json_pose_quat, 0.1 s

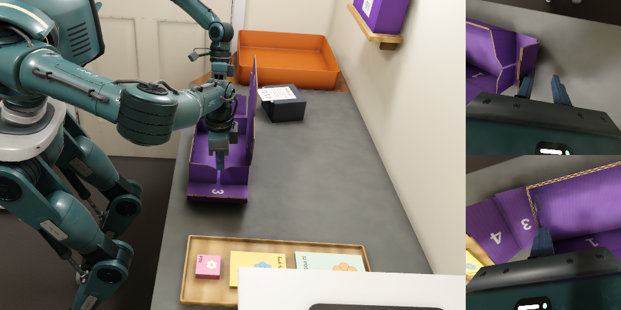R 451 -131 66, 7 2 -100, 6 100 2, 0. L 451 204 59, -2 -36 -93, 6 93 -37, 34. Base. Camera 399 -955 738, 8 79 -61, 100 -5 7
{"right": {"position": [0.451, -0.131, 0.066], "rotation": [0.035, 0.028, 0.999, 0.008], "gripper": 0.000}, "left": {"position": [0.451, 0.204, 0.059], "rotation": [0.004, -0.029, -0.982, 0.186], "gripper": 0.034}, "base": [0.000, 0.000, 0.000]}

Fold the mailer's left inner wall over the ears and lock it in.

{"right": {"position": [0.452, -0.132, 0.055], "rotation": [0.033, 0.027, 0.999, 0.009]}, "left": {"position": [0.451, 0.179, 0.076], "rotation": [0.005, -0.029, -0.981, 0.192], "gripper": 0.040}}
